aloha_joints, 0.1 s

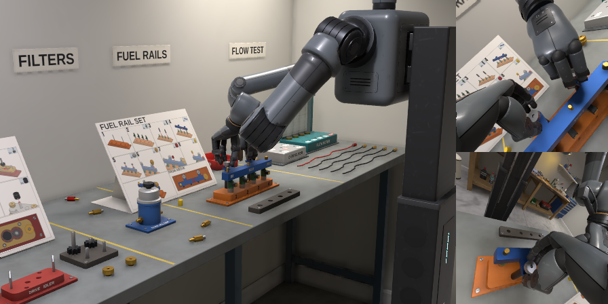R joints 64 33 -72 70 111 -80 -99, 528 -52 122, 1 0 -100, -78 63 0, 29, tips 16 24 124, 26 69 125, 6 70 125, -13 40 66. L joints 21 39 -52 112 12 -67 53, 527 79 124, -1 -1 -100, -97 22 1, 28, tips 17 -24 124, 26 -69 125, 6 -69 125, -13 -40 66. Torso joints 827. Base. Camera -552 1517 544, 59 -78 -21, -80 -60 0
[0.373, 0.674, -0.915, 1.948, 0.205, -1.165, 0.921, 0.30, 0.017, -0.024, 0.124, 0.026, -0.069, 0.125, 0.006, -0.069, 0.125, -0.013, -0.040, 0.066, 1.116, 0.570, -1.256, 1.229, 1.944, -1.405, -1.723, 0.30, 0.016, 0.024, 0.124, 0.026, 0.069, 0.125, 0.006, 0.070, 0.125, -0.013, 0.040, 0.066, 0.827, 0.000, 0.000, 0.000]

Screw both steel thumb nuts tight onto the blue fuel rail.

[0.349, 0.463, -0.903, 1.851, -0.062, -1.488, 1.290, 0.19, 0.017, -0.029, 0.124, 0.025, -0.063, 0.125, 0.006, -0.064, 0.125, -0.013, -0.040, 0.066, 1.200, 0.394, -1.316, 1.023, 1.892, -1.661, -2.124, 0.20, 0.016, 0.029, 0.124, 0.026, 0.065, 0.125, 0.006, 0.065, 0.125, -0.013, 0.040, 0.066, 0.826, 0.000, 0.000, 0.000]
